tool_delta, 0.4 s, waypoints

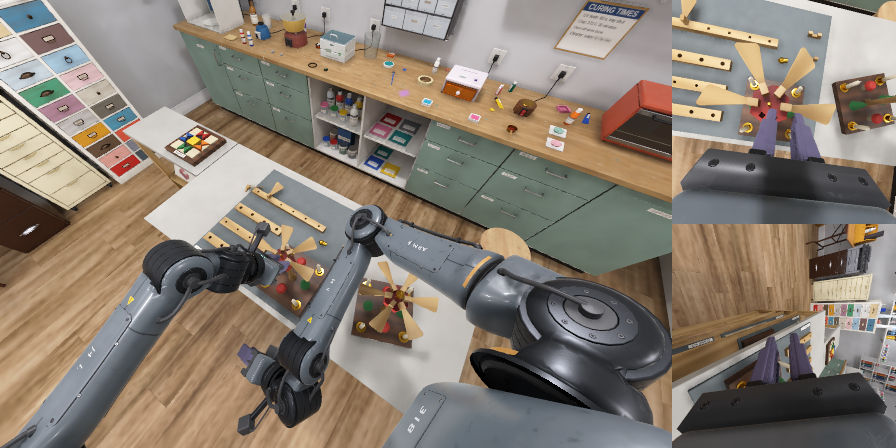R -221 650 8, -72 59 35, -55 -81 23, 19. L -154 584 221, 25 88 40, 84 1 -54, 23. Base. Camera 866, 0 86 51, 100 0 0

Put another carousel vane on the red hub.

R500500500 L504500476500500500500 B500500500
